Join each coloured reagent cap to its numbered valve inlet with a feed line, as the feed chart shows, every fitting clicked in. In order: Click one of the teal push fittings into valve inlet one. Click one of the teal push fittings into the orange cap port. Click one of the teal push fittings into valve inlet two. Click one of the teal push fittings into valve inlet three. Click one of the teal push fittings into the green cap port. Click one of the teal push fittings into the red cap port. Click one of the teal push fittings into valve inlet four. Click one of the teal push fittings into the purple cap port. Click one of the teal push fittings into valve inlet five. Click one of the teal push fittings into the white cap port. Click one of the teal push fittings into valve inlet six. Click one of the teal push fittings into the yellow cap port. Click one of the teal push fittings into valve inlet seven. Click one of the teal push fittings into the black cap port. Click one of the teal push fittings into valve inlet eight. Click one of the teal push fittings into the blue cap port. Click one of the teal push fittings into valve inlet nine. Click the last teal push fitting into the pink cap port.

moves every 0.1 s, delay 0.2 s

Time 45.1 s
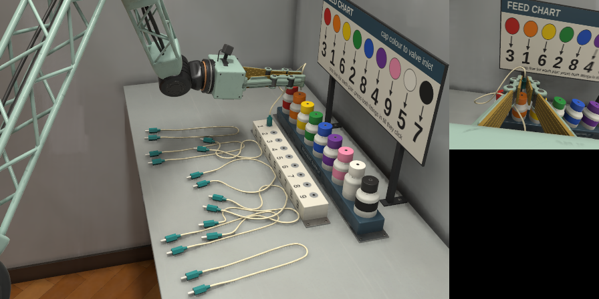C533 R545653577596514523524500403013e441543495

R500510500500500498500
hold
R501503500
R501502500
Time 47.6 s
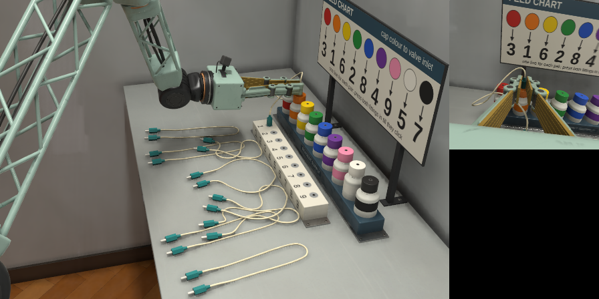C533 R545659577596511524524500403013e442548500

hold
hold
R497498500500500502500
R491493499499500503500
R487487497498501507500
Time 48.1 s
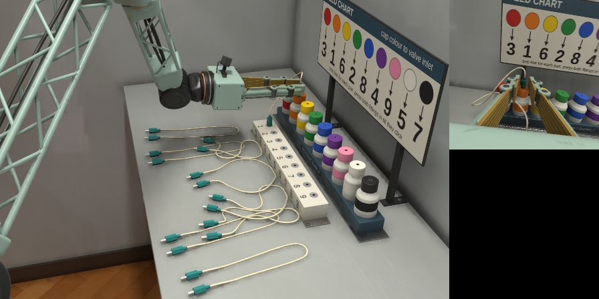C533 R545659577596512524524500403026e442549500

R485483498497502513500
R482482498496502518500
R475483500495502520500
R468487501496502521500
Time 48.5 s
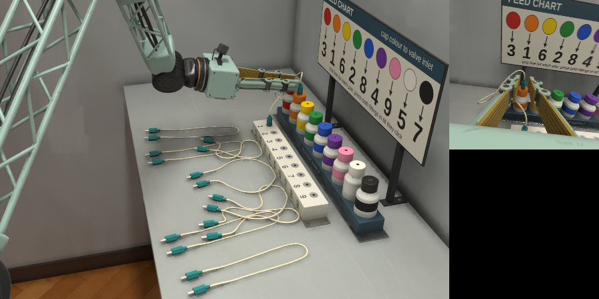C533 R540654576595523522522500403026e438540495

R462491502496502522500
R458494501496502522500
R454498502496502521500
R449501502496502521500
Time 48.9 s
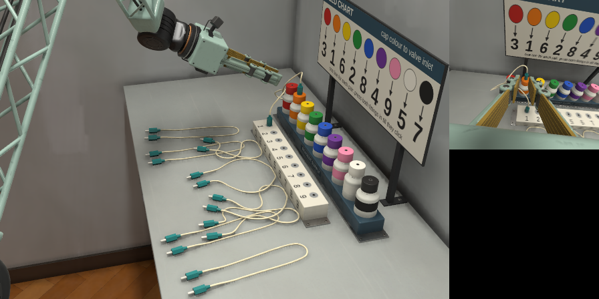C533 R526649577585549517520500402026e430526483

R447504502496503522500
R445506502496503522500
R443509502496502522500
R443512502497502522500
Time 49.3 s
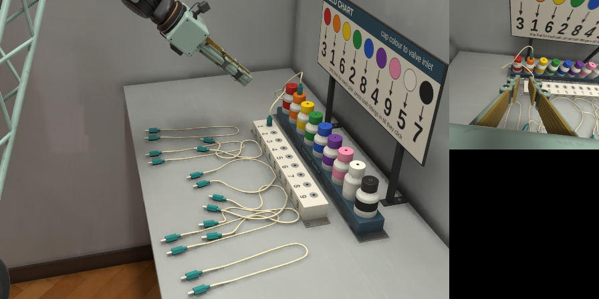C533 R505649577569571512517500401026e424518477

R445514501497502522500
R445516502497502522500
R447518501496502522500
R450520501497502523500
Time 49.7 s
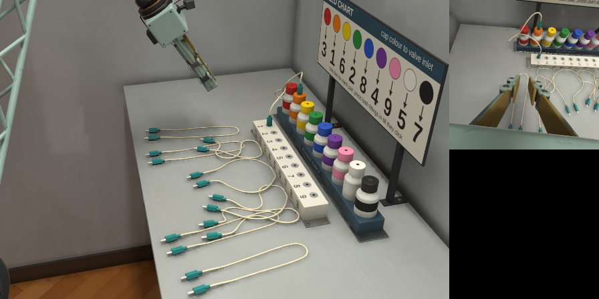C533 R482654578548588507514500401026e420516475

R453522501497503523500
R457521501497503523500
R462523501497502523500
R469524500498502523500
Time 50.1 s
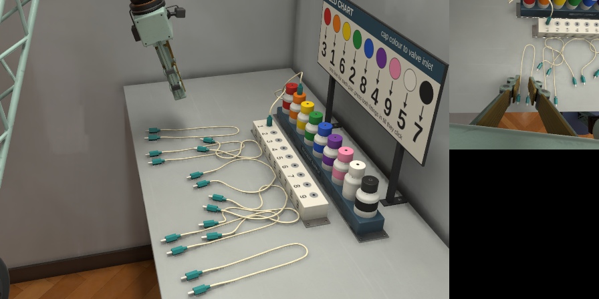C533 R461661579522597503511500401026e420518477

R474524500498502522500
R482522500499502519500
R489521499500501513500
R495515499500501508500
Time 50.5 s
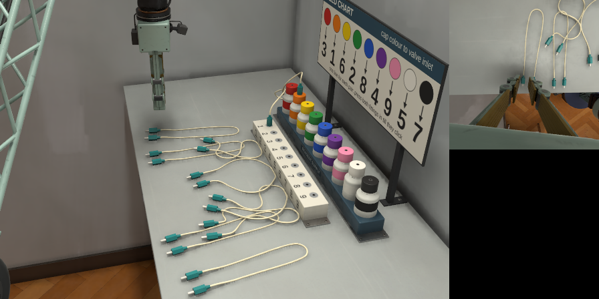C533 R449670579495600499508499400026e425523482

R498508499
hold
hold
hold
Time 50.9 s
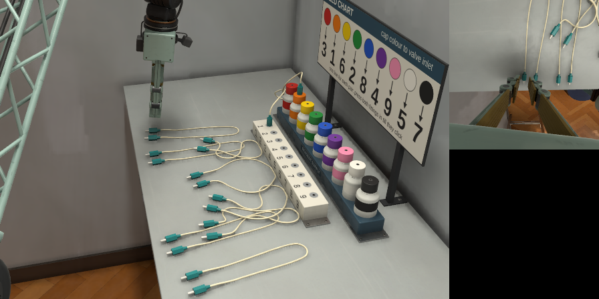C533 R447675579486599499507500400026e430527485

hold
hold
R499512500500498500500
R499523500500496500500
R499531500
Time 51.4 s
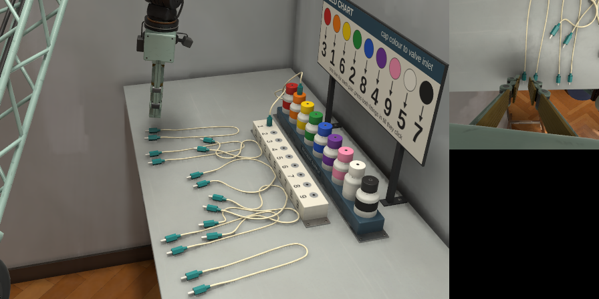C533 R447675579486599499507500400026e430527485

R499528499500498500500
R499524499
R500518500
R500509500
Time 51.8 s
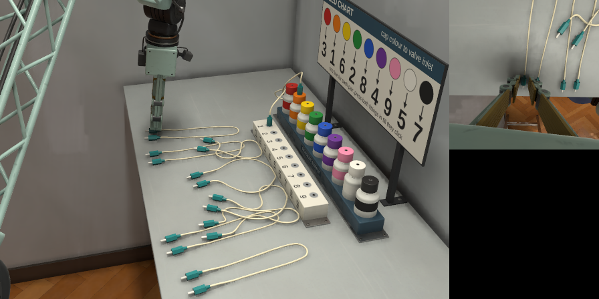C533 R446687579486599498512499401026e431532489

hold
R500502500500500500490
R500502500500500500490
R500502500500500500490
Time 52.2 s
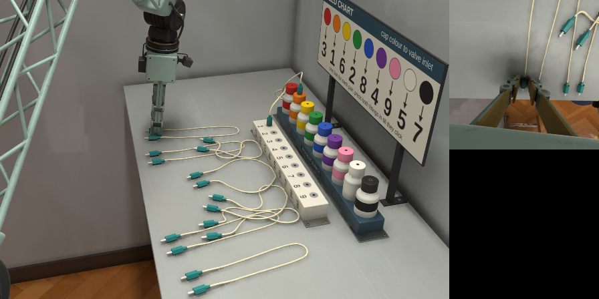C533 R446690579486599498512500401026e431534491

R500501499500500500484
hold
hold
hold
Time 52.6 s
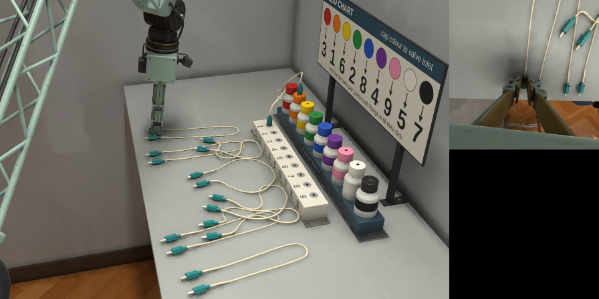C533 R446690579486599498512500401015e431534491

hold
R501491500500500499500
R502481499500499496500
R505474498501499490500
R510476497502499484500
R516478495502499481500
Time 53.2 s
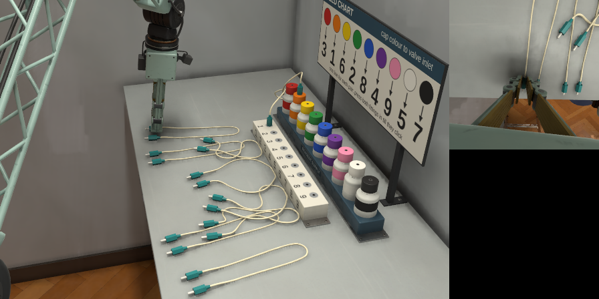C533 R447687579488599498512500401014e430532489

R521479495502498479500
R526480493502498478500
R530480492502499477500
R535481490502499477500
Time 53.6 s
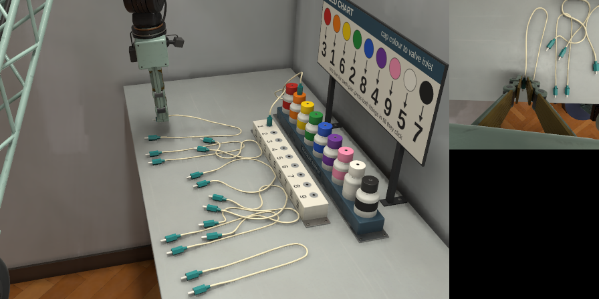C533 R453678577510600502514501401014e423523483

R538482490502499478500
R540484489503498478500
R542485489503498477500
R544487488503499477500
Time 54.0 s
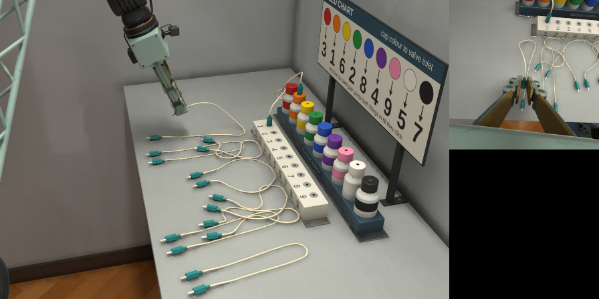C533 R466670573537593506516500401014e417518477

R545489488503499477500
R546491487503499477500
R545492487504499477500
R545495488504499477500
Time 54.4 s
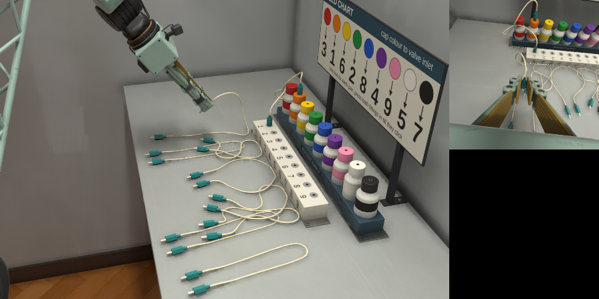C533 R484665568561579512519500402014e417516475

R543497489504499477500
R541499490504499478500
R539502490504499478500
R537505490505499478500
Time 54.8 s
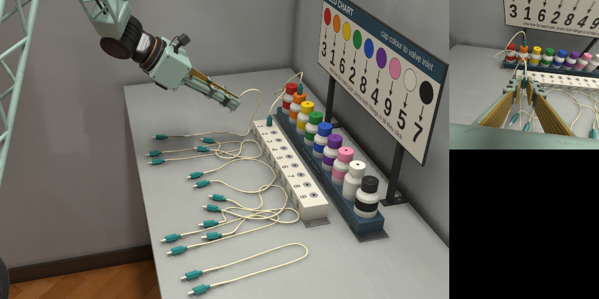C533 R503662563580558517521500402014e420520479

R533508492505498477500
R529512493505498478500
R525517494504499480500
R518520496503500487500
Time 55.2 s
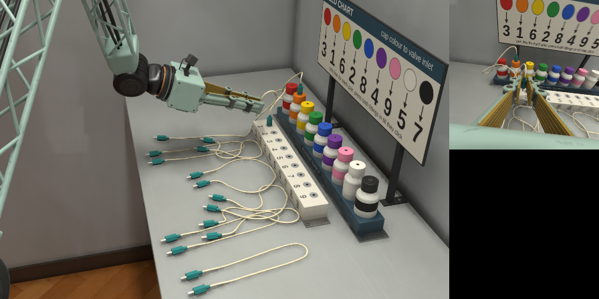C533 R518664560592533522523500403014e427531490

R512521498
R506514499
R503507500500500499500
hold
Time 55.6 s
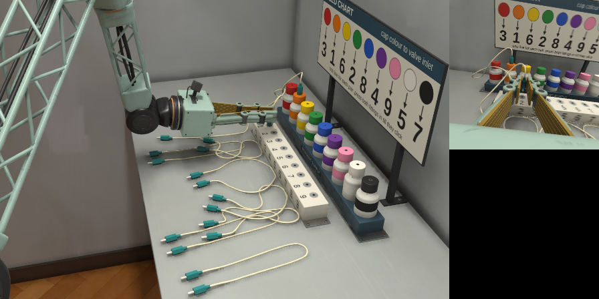C533 R526671558596514524524500403014e434547501

hold
hold
hold
hold
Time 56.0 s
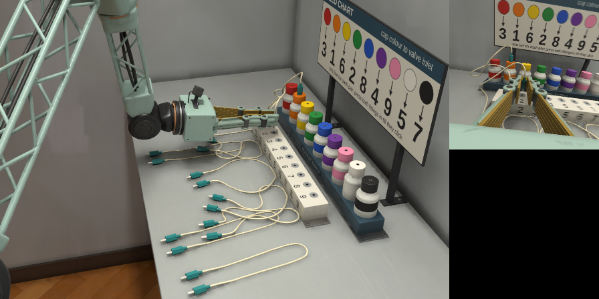C533 R526673558596513524524500403014e435549503

R500505500
R500511500
R500513500
R500512500
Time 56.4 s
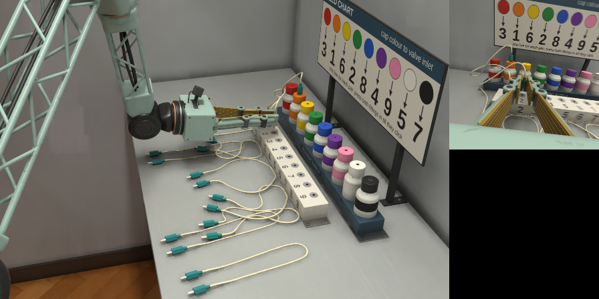C533 R526673558596514523524500403014e435549503

R500510500
R500510500
R500511500
R500512500499500502500
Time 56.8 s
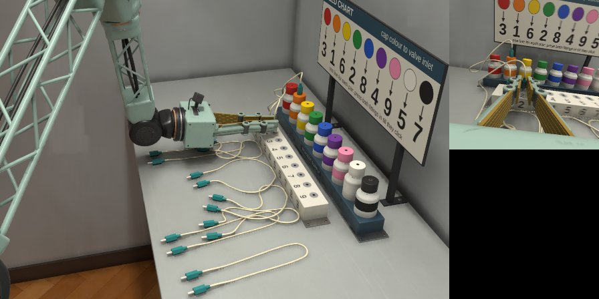C533 R526678558596513524524500403014e435554506

R500512500
R500507500
R500503500
R500499500
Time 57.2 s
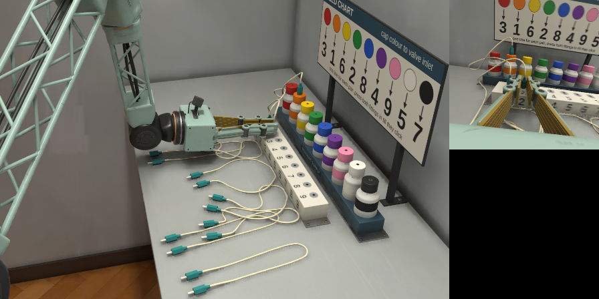C533 R526680558597512523524500403014e436556507

hold
R500499499
hold
R500501500
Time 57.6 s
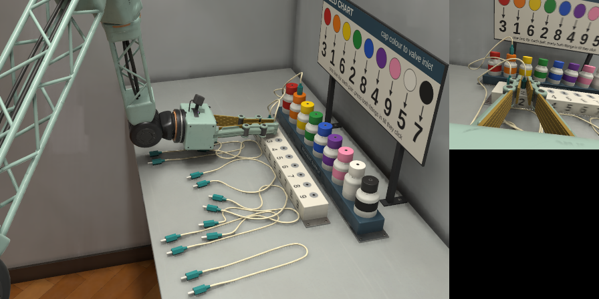C533 R527679558596514523524500403014e436554506

hold
R499501500500500500500
hold
hold
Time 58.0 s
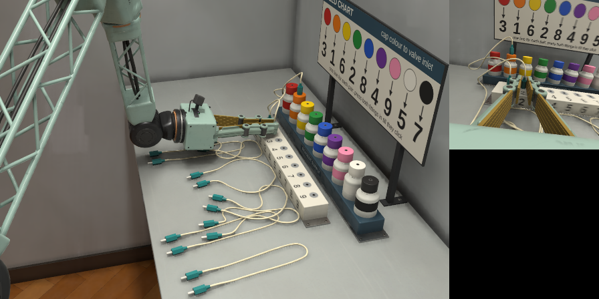C533 R527679558596514523523500403014e436554506

R500501500500500501511
hold
hold
hold
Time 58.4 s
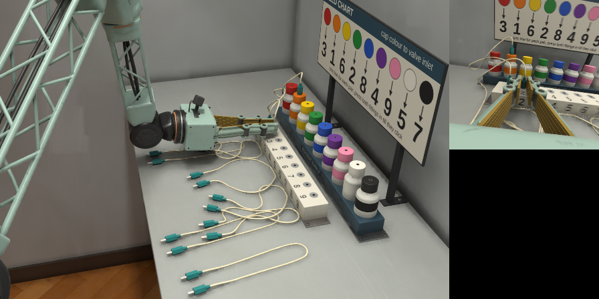C533 R527680558596514524524500403015e436554506

R497497499500501501500
R492493498499501503500
R488486498498502507500
R488481499497503513500
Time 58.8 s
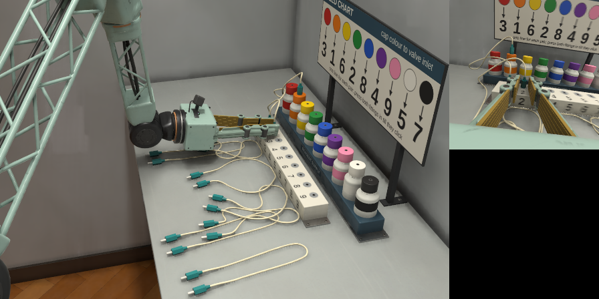C533 R526680558596515524524500403026e435554506

R486478500496504517500
R482478501496504520500
R477481503496504521500
R474483503497504521500
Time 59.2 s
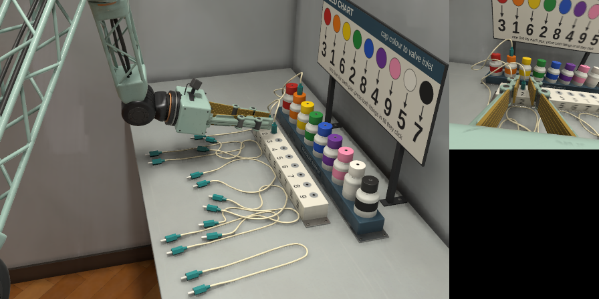C533 R521673557594529520521500402026e430540497

R470485505497503521500
R468487504497503521500
R465489505497503522500
R464493506497504522500
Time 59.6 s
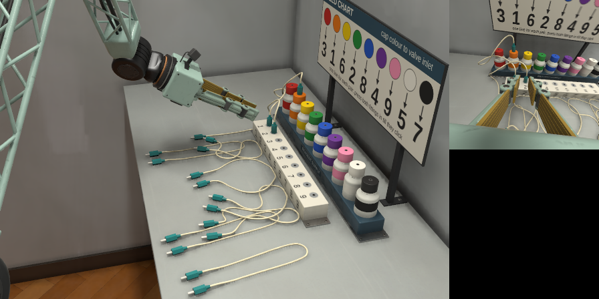C533 R511666558584553513515500401026e424523482

R463494506498504521500
R461497507498504521500
R461499506498504521500
R461502507498504522500
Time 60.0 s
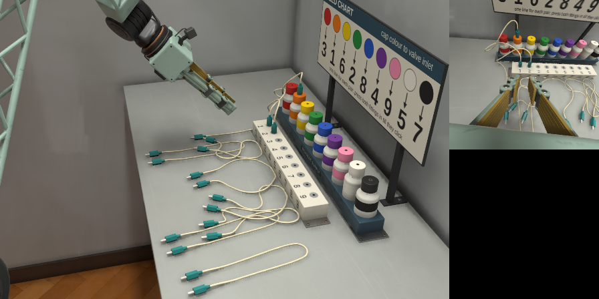C533 R496662561566574507510500401026e420515474

R462504506499503522500
R464506506499503522500
R465508505499504522500
R468511504499504522500
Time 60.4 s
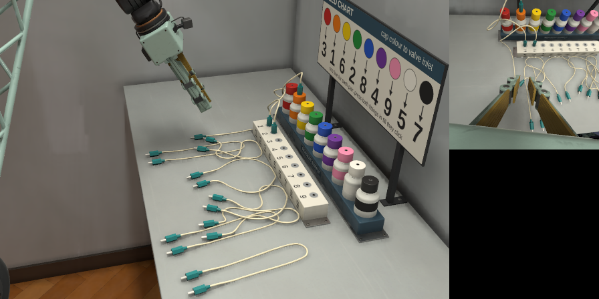C533 R480662563544590502505500400026e420513471

R471513504500504522500
R474514503500504523500
R478516503500504522500
R483518502501503521500
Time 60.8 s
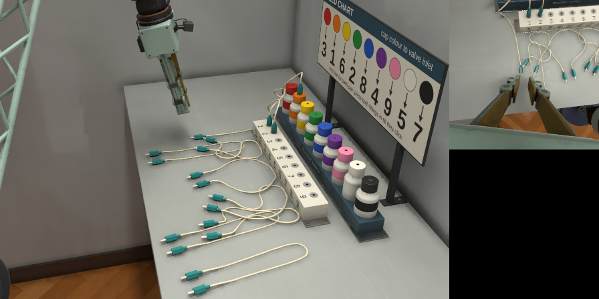C533 R466665566519598500500500400026e424515472

R487518501501503518500
R492518500501502513500
R496515499501501508500
R499509499
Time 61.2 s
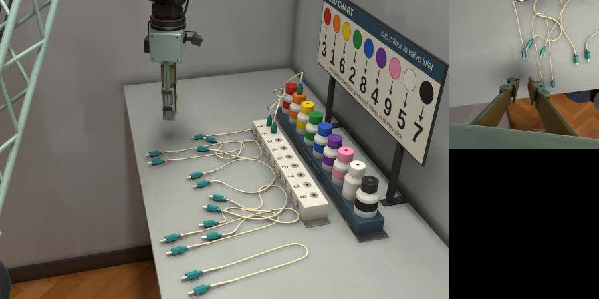C533 R458671567493600500496500400026e432519475

hold
hold
hold
hold
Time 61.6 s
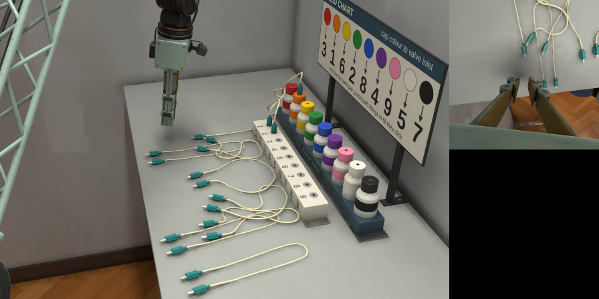C533 R457675567486599501495500400026e435522477

R509498494500503500500
R519494489500505500500
R533491481500507500500
R542491477500507500500
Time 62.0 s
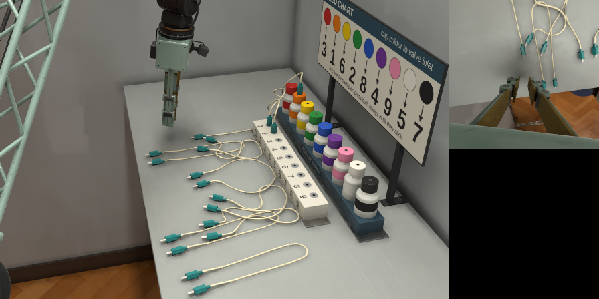C533 R459675566486599501492500400026e436521476

R547494474499508500500
R544499475499508500500
R533507481499506500500
R520513488499504499500
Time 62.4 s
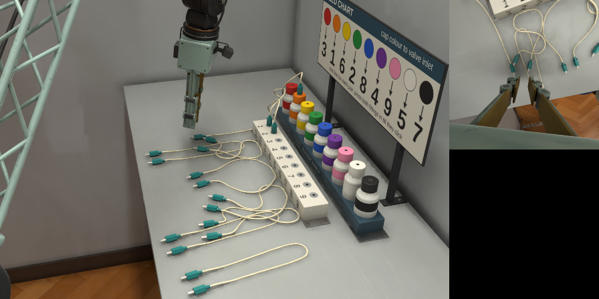C533 R476672556486599503481500402026e443519469

R508511496499503499500
hold
R500500500
hold
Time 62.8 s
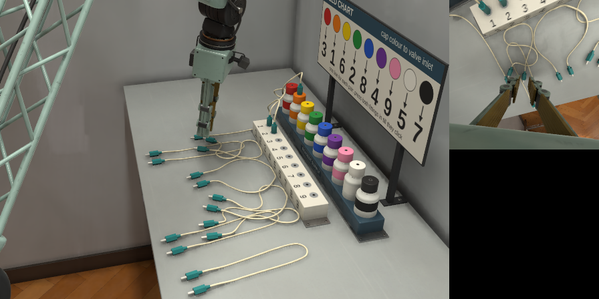C533 R484675552485599504476500403026e450520468

hold
R500511500500499500500
R500522500500498500500
R501531501
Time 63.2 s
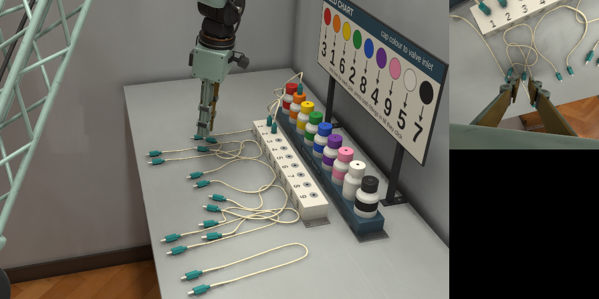C533 R484675552486599503476500403026e449520468

R500528501
R500523500
R500517500
R500509499
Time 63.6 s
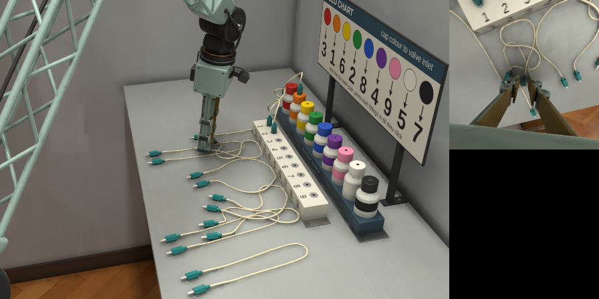C533 R484687552486599503477499403026e452525472

hold
R500504500500499499475
hold
hold
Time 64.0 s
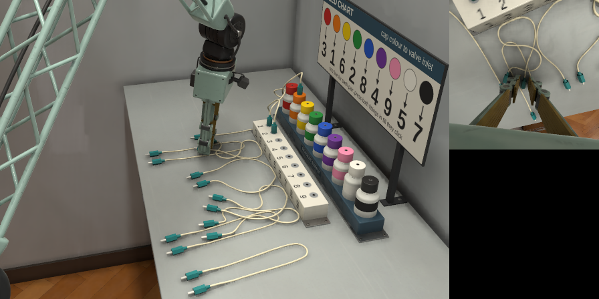C533 R484689552486599503477499403025e453526474

R501503500501500500500
hold
hold
hold
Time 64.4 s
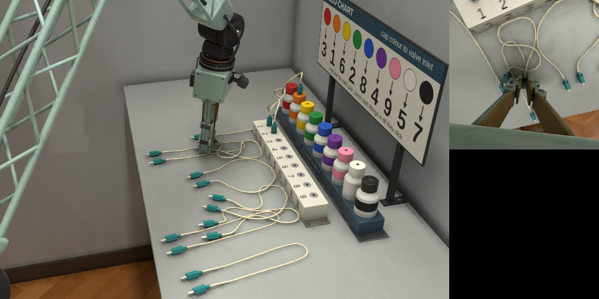C533 R484690552487599502478499402013e453526474

hold
R500493500
R501484500500499498500
R502477499499498493500
R504477500497496487500
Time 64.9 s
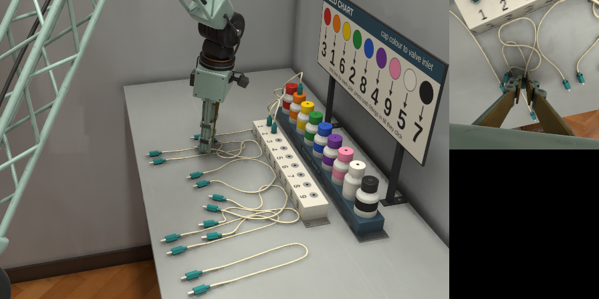C533 R484688552487599503478500402013e452526474

R507479499496495482500
R510480499495495480500
R513481498496495480500
R515482499496495480500
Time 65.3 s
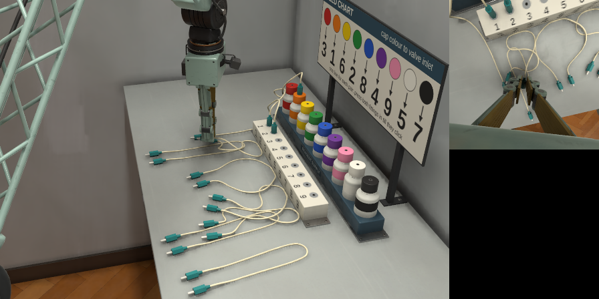C533 R486679552504600500484501401013e445520470

R517482498497494479500
R518483498497494479500
R520484498498494479500
R521485498498495479500
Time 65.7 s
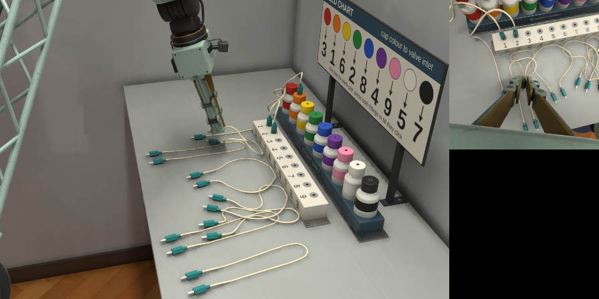C533 R492672551529596498492500400013e435515469

R522486498499495479500
R523488498499495479500
R523490498500495479500
R523491498500494479500
